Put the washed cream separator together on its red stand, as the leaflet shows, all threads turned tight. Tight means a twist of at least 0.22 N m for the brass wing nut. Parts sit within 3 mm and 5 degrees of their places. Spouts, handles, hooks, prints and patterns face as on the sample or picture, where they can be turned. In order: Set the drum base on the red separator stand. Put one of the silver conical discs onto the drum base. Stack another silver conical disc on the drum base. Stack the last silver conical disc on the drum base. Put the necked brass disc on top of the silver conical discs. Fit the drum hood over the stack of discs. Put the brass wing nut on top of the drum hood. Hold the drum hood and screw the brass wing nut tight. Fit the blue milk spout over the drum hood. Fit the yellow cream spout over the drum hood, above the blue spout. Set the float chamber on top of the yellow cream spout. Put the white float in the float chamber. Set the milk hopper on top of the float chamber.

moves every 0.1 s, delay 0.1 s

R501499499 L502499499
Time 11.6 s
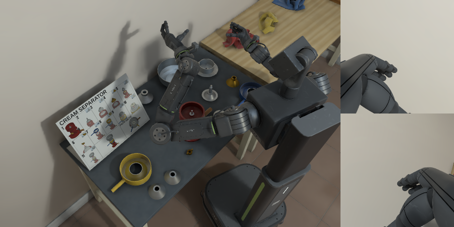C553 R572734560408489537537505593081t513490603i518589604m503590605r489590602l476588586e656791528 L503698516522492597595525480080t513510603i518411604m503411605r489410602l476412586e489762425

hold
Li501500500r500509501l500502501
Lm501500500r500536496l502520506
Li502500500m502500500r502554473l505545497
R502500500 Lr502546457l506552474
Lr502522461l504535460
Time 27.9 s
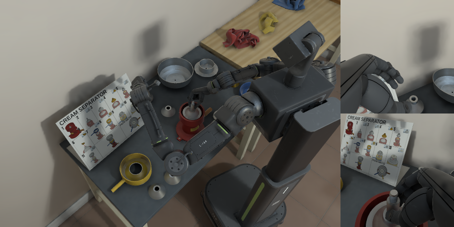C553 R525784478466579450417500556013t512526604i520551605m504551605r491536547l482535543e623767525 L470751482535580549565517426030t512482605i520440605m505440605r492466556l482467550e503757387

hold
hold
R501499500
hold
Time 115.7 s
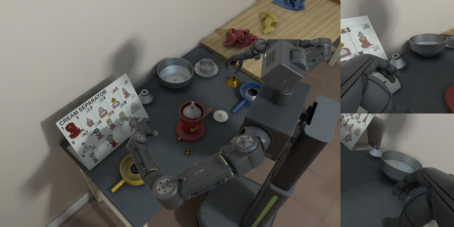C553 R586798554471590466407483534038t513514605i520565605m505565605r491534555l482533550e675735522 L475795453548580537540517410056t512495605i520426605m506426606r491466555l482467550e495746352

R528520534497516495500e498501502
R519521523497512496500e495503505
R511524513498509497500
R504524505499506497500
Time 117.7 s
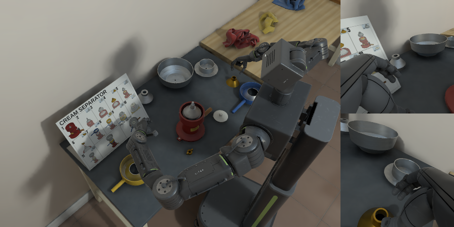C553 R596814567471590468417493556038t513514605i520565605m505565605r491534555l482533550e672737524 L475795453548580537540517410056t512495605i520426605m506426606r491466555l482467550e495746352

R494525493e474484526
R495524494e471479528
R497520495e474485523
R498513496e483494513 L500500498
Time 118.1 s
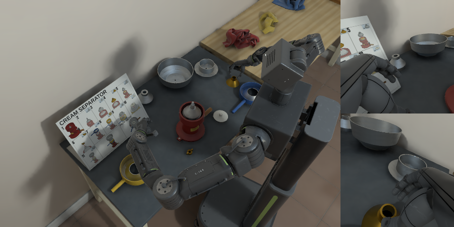C553 R594821565470589467417493556038t513514605i520565605m505565605r491534555l482533550e666734530 L475795453548580537540517410056t512495605i520426605m506426606r491466555l482467550e495746352

Re491497507
hold
hold
hold
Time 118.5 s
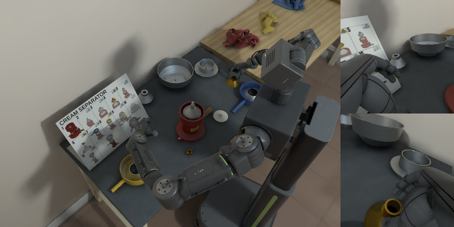C553 R593825564470590467417493556038t513514605i520565605m505565605r491534555l482533550e662732534 L475795453548580537540517410056t512495605i520426605m506426606r491466555l482467550e495746352

hold
Rt500506500i500495500m500495500
hold
Rt500506500m500495500 L501499499
Rt500505500i500495500m500495500
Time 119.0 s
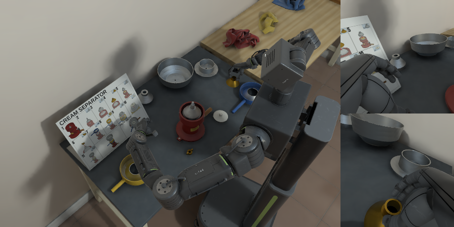C553 R593825564470590467417493556030t513518605i520561605m505561605r491534555l482533550e661732534 L475795453548580537540517410056t512495605i520426605m506426606r491466555l482467550e495746352

Rt500505500m500495500
Rt500505500i500496500m500495500
Rt500500499i500495500m500499499
Rt500502499i500499500m500498499
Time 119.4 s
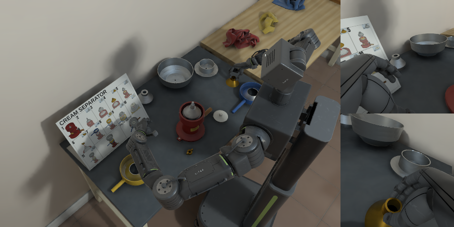C553 R593825564470590467417493556023t513521605i520557605m505557606r491534555l482533550e661732534 L475795453548580537540517410056t512495605i520426605m506426606r491466555l482467550e495746352

Rt500509497i499498499m500495498r500500499
Rt501517496i499495499m500493498r500500498l501500498
Rt502521494i499493498m500491497
Rm499490497r500500498
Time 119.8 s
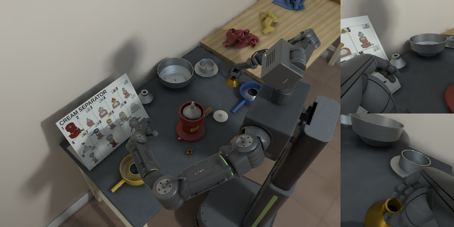C553 R593825564470590467417493556022t513522604i520556605m506557605r491534554l482533549e661732534 L475795453548580537540517410056t512495605i520426605m506426606r491466555l482467550e495746352

R501495499t501518494i499492497m499489496r500500498l501500498
R501487499t501518495r500500498
R499477498r500500498l500500498
R497466496500499500500
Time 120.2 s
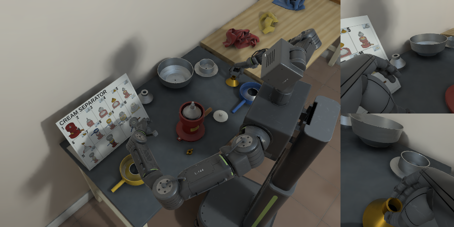C553 R593823564470590468417493556020t513523604i520556605m505557606r491534552l483533547e662732533 L475795453548580537540517410056t512495605i520426605m506426606r491466555l482467550e495746352

R492460492500497500500r500500498l500500498
R485459487500494500500
R475461480500491500500
R465462472500489500500r500501498l500501499
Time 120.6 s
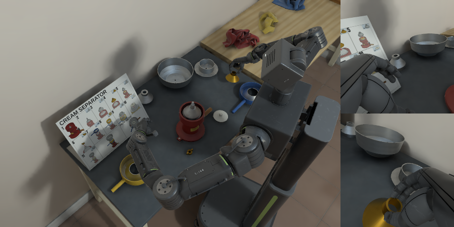C553 R590811562472590466415493553020t513523605i520556605m505557605r492534550l482533545e666727530 L475795453548580537540517410056t512495605i520426605m506426606r491466555l482467550e495746352

R458461466499488501500
R453460462499487501500
R452459461500486501500
R452459460500486500500r500501499l500501499
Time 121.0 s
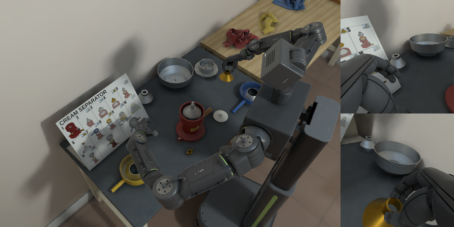C553 R577799551476590462409493541020t513523605i520556605m505557605r492535548l482534544e665721531 L475795453548580537540517410056t512495605i520426605m506426606r491466555l482467550e495746352

R457464464500487500500
R466471470500490501500
R475478477500493501500
R481483481500495501500
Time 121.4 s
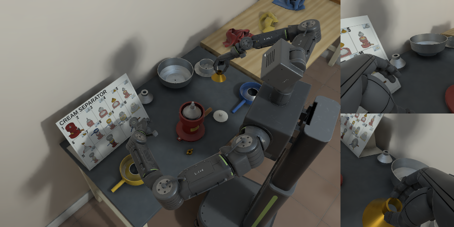C553 R564788540482590460404493528020t513523605i520556605m505557605r492536548l482535543e660720535 L475795453548580537540517410056t512495605i520426605m506426606r491466555l482467550e495746352

R484484483500495500500
R484485483500495500500e489500506
R485486483500495500500e487493508
R485487483499495500500e483481508
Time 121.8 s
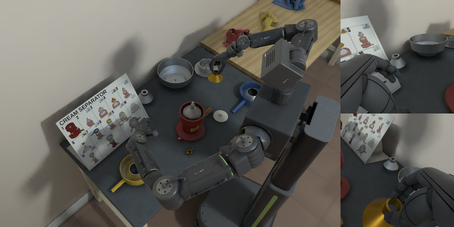C553 R558783535484590459403493523020t513523605i520556605m505557605r492536548l482535543e658721536 L475795453548580537540517410056t512495605i520426605m506426606r491466555l482467550e495746352

R485488482499495501500e481478508
R485487482500495501500e478477508
R485487481500495501500e479480507
R483485477500494500500e476479507
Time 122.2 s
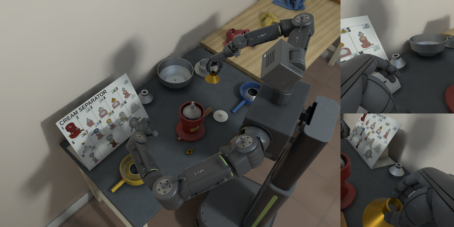C553 R554779530486590458402493517020t513523605i520556605m505557605r492536548l482535543e652715539 L475795453548580537540517410056t512495605i520426605m506426606r491466555l482467550e495746352

R475480468500492500500e464469507
R468474456500489500500e452460506
R464471446499487501500e443453502
R464471440499486501500e439452496
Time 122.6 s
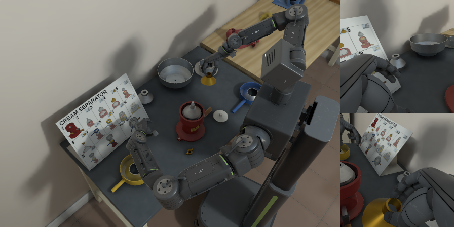C553 R544772518491590457400494506020t513523605i520556605m505557605r492536548l482535543e637701541 L475795453548580537540517410056t512495605i520426605m506426606r491466555l482467550e495746352

R466473437499485501500e439458492
R468474436500486501500e440462487
R470475436500486501500e442467483
R472477439499487501500e446471481
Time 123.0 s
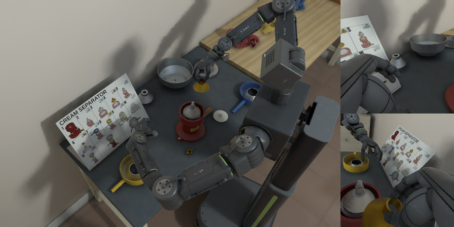C553 R534764500497590456401493492020t513523605i520556605m505557605r492536548l482535543e622690539 L475795453548580537540517410056t512495605i520426605m506426606r491466555l482467550e495746352

R475480444499488500500e452479482
R479485453499490501500
R484494464500492501500
R489504476500494501500
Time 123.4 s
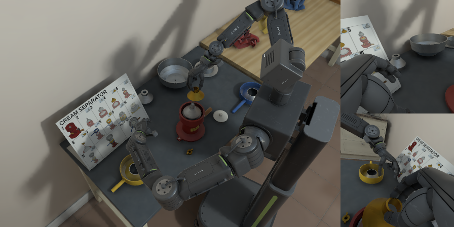C553 R526759483503590456402493479020t513523605i520556605m505556605r492536548l482535543e606681533 L475795453548580537540517410056t512495605i520426605m506426606r491466555l482467550e495746352

R494517486500496501500
R497527493499497500500
R499534497
R501536499500498500500
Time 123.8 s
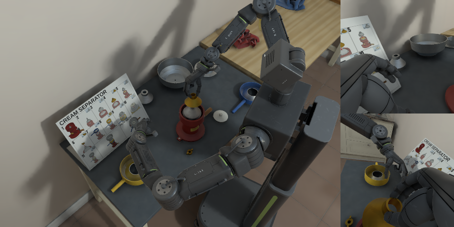C553 R524764477506589456404493474020t513523605i520556605m505556605r492536548l482535543e598683532 L475795453548580537540517410056t512495605i520426605m506426606r491466555l482467550e495746352

R501532500
R502525500
R502515500
hold
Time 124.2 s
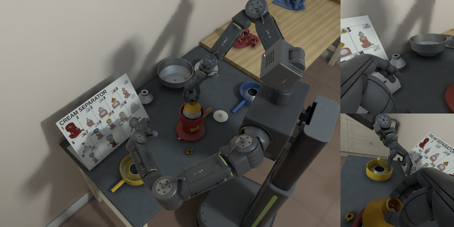C553 R523775477506590456404493473020t513523605i520556605m505556605r492536548l482535543e593691535 L475795453548580537540517410056t512495605i520426605m506426606r491466555l482467550e495746352

hold
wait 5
R502499501
hold
hold
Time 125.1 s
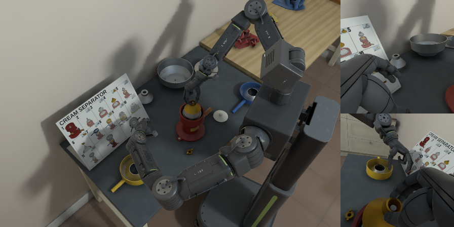C553 R524776477506590456404493473020t513523605i520556605m505556605r492536548l482535543e592692536 L475795453548580537540517410056t512495605i520426605m506426606r491466555l482467550e495746352

hold
hold
R501500499501500501500
R501500499503500502500
R502500499505500503500
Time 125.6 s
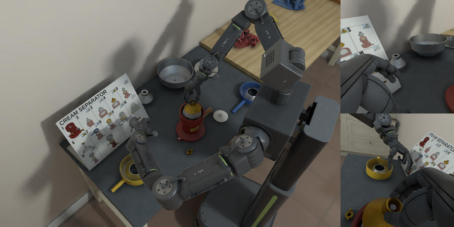C553 R524776478506590456404493473020t513523605i520556605m505556605r492536548l482535543e592692536 L475795453548580537540517410056t512495605i520426605m506426606r491466555l482467550e495746352

R502499499507500503500
R502498499507500504500
R502499498507500504500e496491493
R502500499507500503500e498497497
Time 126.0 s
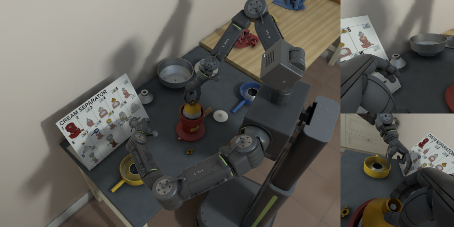C553 R524776478502593463404491472020t513523605i520556605m505556605r492536548l482535543e591689533 L475795453548580537540517410056t512495605i520426605m506426606r491466555l482467550e495746352

R502503499
R503505500
R502507500t500518494r500501499
R502506500
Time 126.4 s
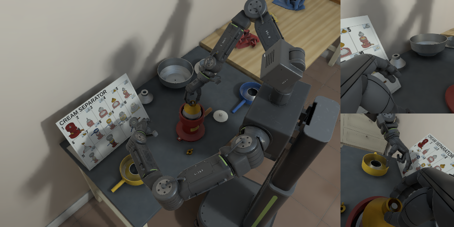C553 R524777477501595468404491472020t513523605i520556605m505556605r492536548l482535543e590688533 L475795453548580537540517410056t512495605i520426605m506426606r491466555l482467550e495746352

R501506500
R501506500
R501506500
R501506500
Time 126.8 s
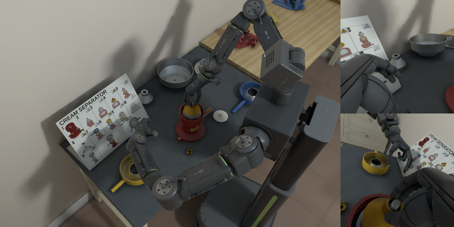C553 R524779477501595468404491472020t512523604i520556605m505557606r492537547l482535543e590691534 L475795453548580537540517410056t512495605i520426605m506426606r491466555l482467550e495746352

R501506500
R501506500
R501506500
R502506500
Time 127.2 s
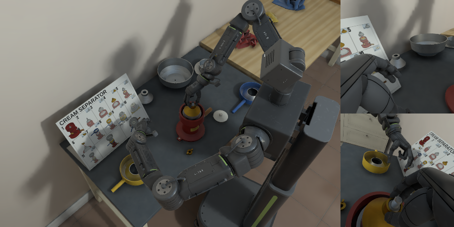C553 R524781478501595468404491472020t512523604i520556605m505557605r492537547l482535543e589693535 L475795453548580537540517410056t512495605i520426605m506426606r491466555l482467550e495746352

hold
hold
hold
Rt501515496i499493499m500492497
Rt501506499i499497500m500496499
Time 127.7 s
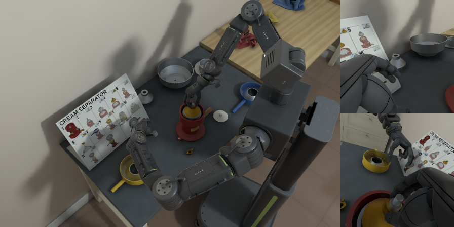C553 R524782478500595468404491472020t512523604i520556605m505557605r492537547l482535543e589695535 L475795453548580537540517410056t512495605i520426605m506426606r491466555l482467550e495746352

Rt500499500i500501500m500501500
Rt500499500
Rt500498500i500502500m500502500
Rt500498500i500502500m500502500 L501499500
Rt500495500i500505500m500505500
Rt500495500i500505500r500500503l500499503
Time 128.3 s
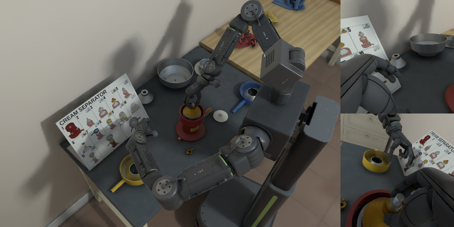C553 R524783478501595468404491472026t512520605i520558605m505559606r492537547l482535543e589695535 L475795453548580537540517410056t512495605i520426605m506426606r491466555l482467550e495746352

Ri500503500r500498505
Rr500498506l501498503
Rr500499503l501499504
Rr500500502
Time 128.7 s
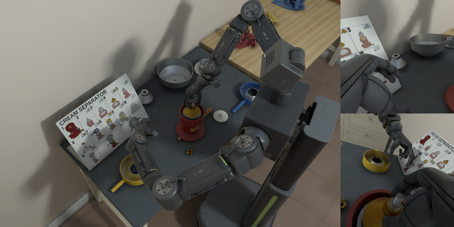C553 R524783478501595468404491472034t512516605i520562605m505563606r492535552l482533546e589695535 L475795453548580537540517410056t512495605i520426605m506426606r491466555l482467550e495746352

R501499500r500500502
R501492501
R501484504l500500501
R501475507r500499501
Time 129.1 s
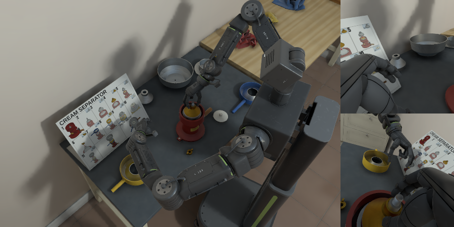C553 R524781478501595468404491472035t512516605i520562605m505563606r492535554l482533549e590693535 L475795453548580537540517410056t512495605i520426605m506426606r491466555l482467550e495746352

R501470512499500500500
R500473517498501500500
R499479524496502500500
R498491534494503501500
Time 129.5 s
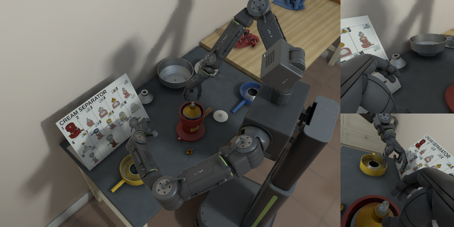C553 R524773482500594466404491473035t512516605i520562605m505563606r492534555l482533550e593686533 L475795453548580537540517410056t512495605i520426605m506426606r491466555l482467550e495746352

R497500544492504501500
R497508554490505501500e521527522
R497513562489506501500
R497515567488507501500
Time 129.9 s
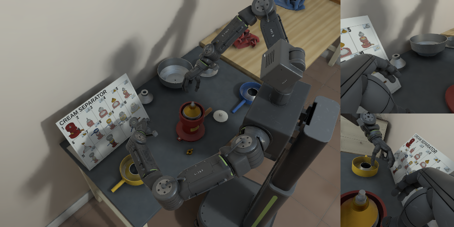C553 R522773495498591458403487478035t512516605i520562605m505563606r492534555l482533550e600688536 L475795453548580537540517410056t512495605i520426605m506426606r491466555l482467550e495746352

R497516569488507501500
R496515566488507501500
R496514561489506501500
R497511549492505501500
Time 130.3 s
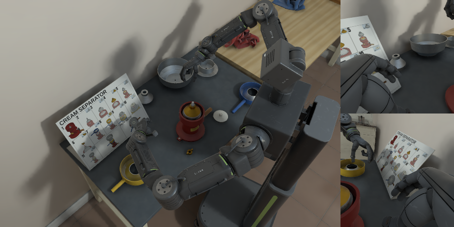C553 R521778519493583445402484488035t512516605i520562605m505563606r492534555l482533550e605702543 L475795453548580537540517410056t512495605i520426605m506426606r491466555l482467550e495746352

R499508537494504501500
R500504521
R500501510
hold
